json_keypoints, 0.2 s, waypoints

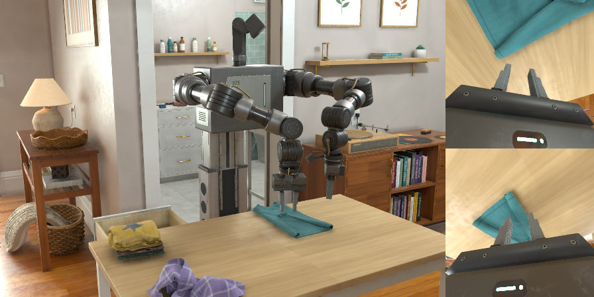R 551 -90 902, -6 3 -100, -41 -91 -1, 33. L 536 103 918, -5 -5 -100, -80 60 1, 36. Base. Camera 1830 -1005 1445, -87 45 -21, 46 89 -1
{"right": {"points": [558.2, -93.8, 1021.3, 561.6, -65.6, 901.8, 540.3, -113.8, 901.4]}, "left": {"points": [542.2, 108.8, 1037.9, 513.4, 119.5, 918.5, 558.3, 85.6, 917.9]}, "base": [0.0, 0.0, 0.000]}

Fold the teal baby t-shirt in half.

{"right": {"points": [565.3, -98.0, 1018.8, 570.0, -69.0, 899.5, 541.0, -113.0, 899.3]}, "left": {"points": [550.6, 107.1, 1033.5, 518.5, 113.6, 914.3, 569.0, 82.6, 913.7]}}
